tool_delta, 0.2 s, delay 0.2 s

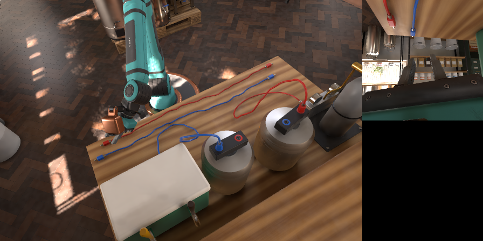R -362 762 467, -61 63 -48, 71 16 -69, 34. Camera 893, -8 82 57, 100 10 0

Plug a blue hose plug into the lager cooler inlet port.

R514475564517496536500
